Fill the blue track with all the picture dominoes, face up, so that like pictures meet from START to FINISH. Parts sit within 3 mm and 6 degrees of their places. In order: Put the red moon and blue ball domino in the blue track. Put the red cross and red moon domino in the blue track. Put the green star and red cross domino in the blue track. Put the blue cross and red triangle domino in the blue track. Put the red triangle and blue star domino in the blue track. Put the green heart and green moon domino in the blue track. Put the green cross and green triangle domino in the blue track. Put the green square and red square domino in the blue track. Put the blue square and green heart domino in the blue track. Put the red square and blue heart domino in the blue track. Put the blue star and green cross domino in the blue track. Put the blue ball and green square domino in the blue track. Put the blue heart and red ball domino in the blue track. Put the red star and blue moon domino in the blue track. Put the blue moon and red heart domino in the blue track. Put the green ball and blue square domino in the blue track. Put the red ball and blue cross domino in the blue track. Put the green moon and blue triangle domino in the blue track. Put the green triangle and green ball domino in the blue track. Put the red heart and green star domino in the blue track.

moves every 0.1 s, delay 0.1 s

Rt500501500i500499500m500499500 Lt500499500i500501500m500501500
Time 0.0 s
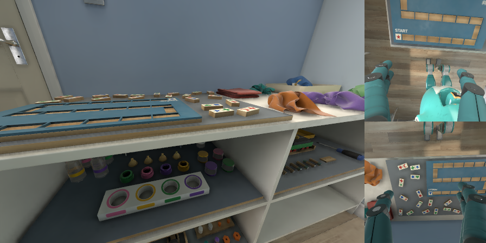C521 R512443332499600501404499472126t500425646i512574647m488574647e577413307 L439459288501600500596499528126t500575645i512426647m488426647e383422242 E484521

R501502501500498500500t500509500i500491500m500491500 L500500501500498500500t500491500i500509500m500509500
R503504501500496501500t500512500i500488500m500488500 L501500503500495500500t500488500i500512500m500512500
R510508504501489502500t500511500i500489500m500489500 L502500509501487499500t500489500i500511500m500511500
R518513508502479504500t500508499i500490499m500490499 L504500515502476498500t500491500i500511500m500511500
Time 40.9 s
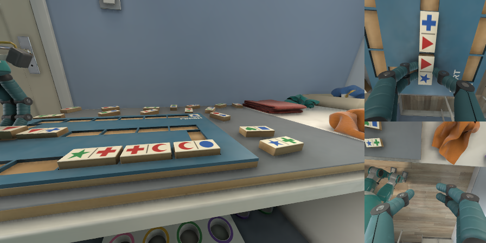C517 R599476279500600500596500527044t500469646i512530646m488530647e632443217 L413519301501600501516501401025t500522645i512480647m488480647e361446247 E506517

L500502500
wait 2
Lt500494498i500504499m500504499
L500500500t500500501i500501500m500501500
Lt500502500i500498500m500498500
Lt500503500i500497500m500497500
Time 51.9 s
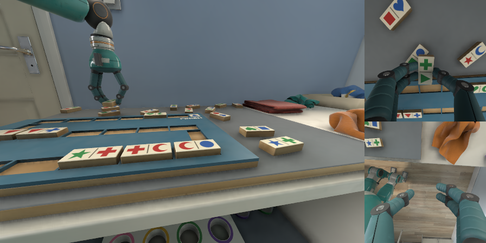C517 R599477279500600500596500527044t500469646i512530646m488530647e632443217 L436512351500600500599500511024t500522646i512480646m488480647e387446294 E506517

L475499477500456500500
L475500477500456500500
L474500477500456500500
L474500477500456500500
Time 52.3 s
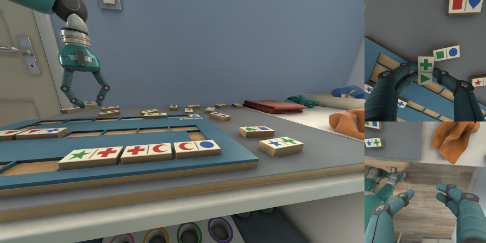C517 R599477279500600500596500527044t500469646i512530646m488530647e632443217 L425512341500600500572500570024t500522646i512480646m488480647e378445283 E506517

L475500477500456500500
L476500477500457500500
L478502480500462500500
L482505484500469500500
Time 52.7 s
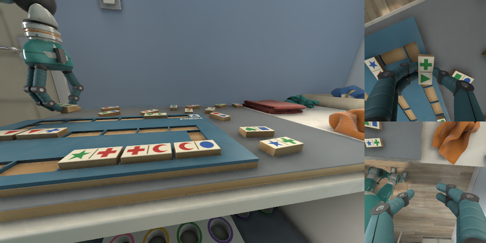C517 R599477279500600500596500527044t500469646i512530646m488530647e632443217 L414513331500600500515500599024t500522646i512480646m488480647e370445271 E506517

L489506490500481500500
L495506496500492500500
L499504499499497500500
hold
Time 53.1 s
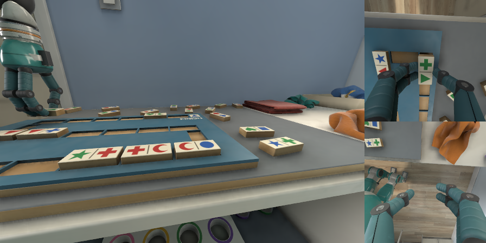C517 R599477279500600500596500527044t500469646i512530646m488530647e632443217 L409515326500600500484500599024t500522646i512480646m488480647e366446265 E506517

hold
hold
L500503501501502499500
L500507501501503497500
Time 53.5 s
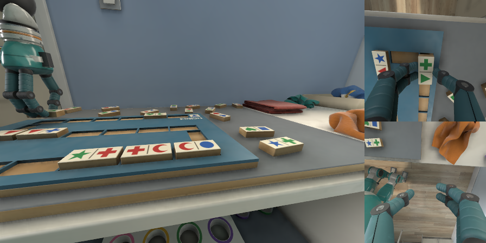C517 R599477279500600500596500527044t500469646i512530646m488530647e632443217 L409515326500600499483501599024t500522646i512480646m488480647e367446265 E506517

L500509500501502497500
L500508500
L501506500
L501504500
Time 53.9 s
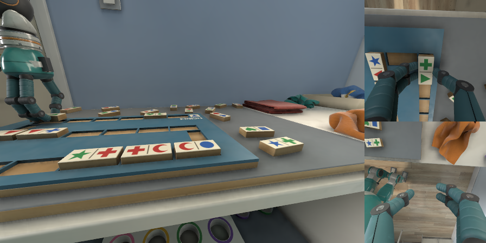C517 R599477279500600500596500527044t500469646i512530646m488530647e632443217 L409518326504600501486500599024t500522646i512480646m488480647e366447264 E506517

hold
hold
L500501500t500491497i500506499m500507498
Lt500497499i500502499m500503499
Lt500501500i500499500m500499500
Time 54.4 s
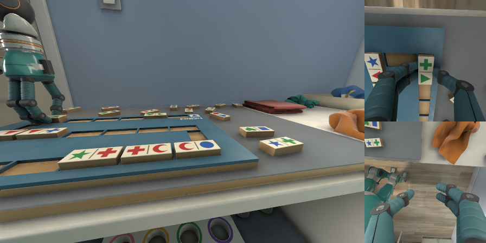C517 R599477279500600500596500527044t500469646i512530646m488530647e632443217 L409519326503600501486500599024t500522646i512480646m488480647e366447265 E506517

Lt500502500i500498500m500498500
Lt500503500i500497500m500496500
L500499500t500504500i500496500m500495500
L499494501t500509500i500492500m500489500
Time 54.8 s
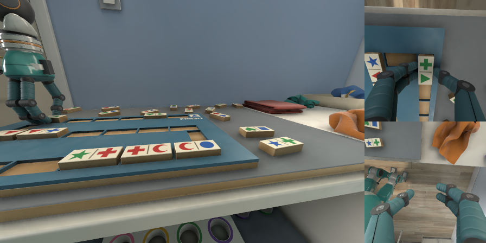C517 R599477279500600500596500527044t500469646i512530646m488530647e632443217 L409519326503600501486500599028t500524646i512478647m488479647e366447265 E506517

L499488503500498500500i500494500m500491500
L494485510500491500500t500504500m500495500
L488485521499483500500i500498500
L479490536499471500500e510497519
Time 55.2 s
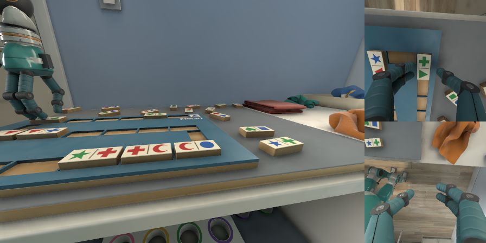C517 R599477279500600500596500527044t500469646i512530646m488530647e632443217 L408515328503600501480500598044t500532646i512471647m488469647e366446265 E506517

L473496548499462501500e515497527
L469499553500457501500e519499533
L469500554500455502500
L470500551500458502500
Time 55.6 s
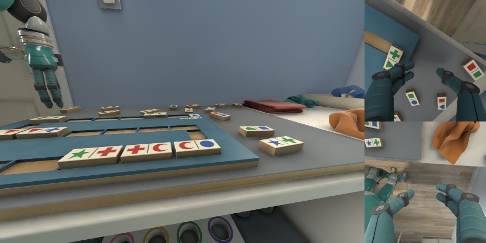C517 R599476279500600500596500527044t500469646i512530646m488530647e632443217 L398512347503600500435502576044t500531646i512470647m488469647e372445276 E506517

L473500547500461502500
L477504540500466502500
L481509533500473502500
L487513522500482502500
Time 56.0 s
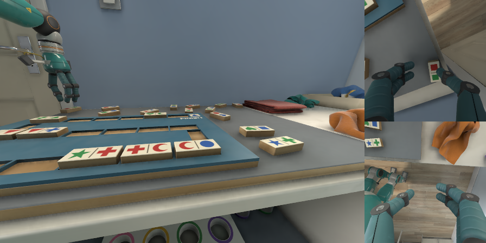C517 R599476279500600500596500527044t500469646i512530646m488530647e632443217 L386512367501600500404501527044t500531646i512470647m488469647e384449292 E506517

L494514510500491501500
L498510503
hold
hold
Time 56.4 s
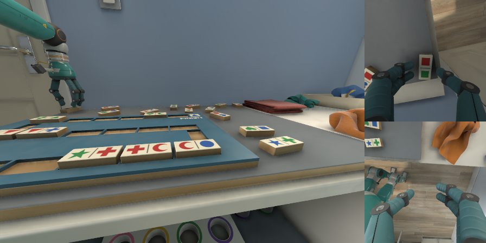C517 R599476279500600500596500527044t500469646i512530646m488530647e632443217 L383518373500600499401500510044t500531646i512470647m488469647e391454299 E506517

L500501500t500499500i500501500m500501500
L500507501t500495500i500505500m500505500
L499513502
L500512502t500495500i500505500m500506500
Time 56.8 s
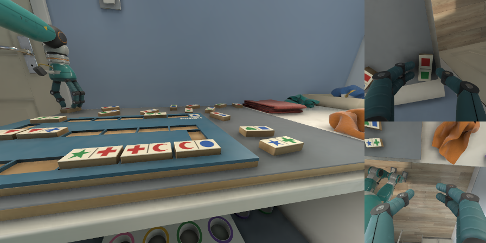C517 R599476279500600500596500527044t500469646i512530646m488530647e632443217 L383520373500600500401500511040t500529646i512472647m488472647e391454299 E506517

L500507500t500495500i500505500m500506500
Lt500495500i500505500m500506500
Lt500495500i500505500m500506500
Lt500495500i500505500m500506500
